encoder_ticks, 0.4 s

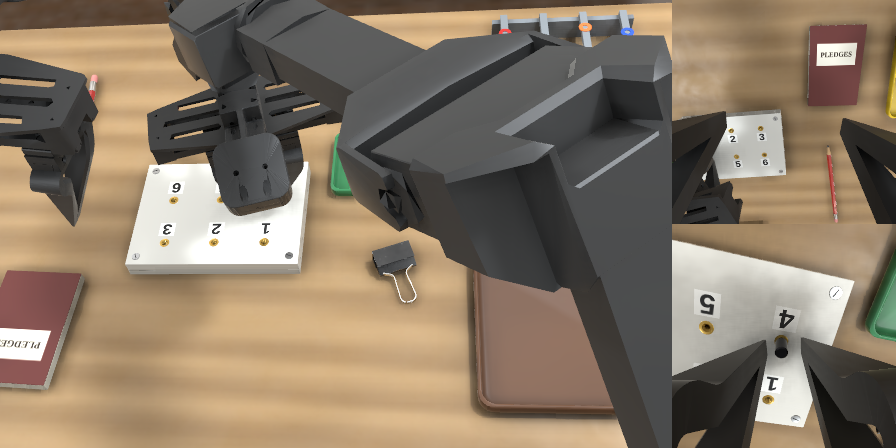R joints 45 34 77 0 71 -157, 409 -127 34, -2 -3 -100, 37 -93 1, 20. L joints 65 39 42 0 100 64, 284 -11 170, 0 0 -100, 2 100 0, 66. Camera -2 -323 592, 55 19 -81, 18 -98 -11
2555,2431,2927,2047,2856,259,20,2787,2491,2521,2051,3181,2772,66

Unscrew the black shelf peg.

2555,2431,2928,2053,2842,801,20,2787,2491,2521,2051,3181,2772,66
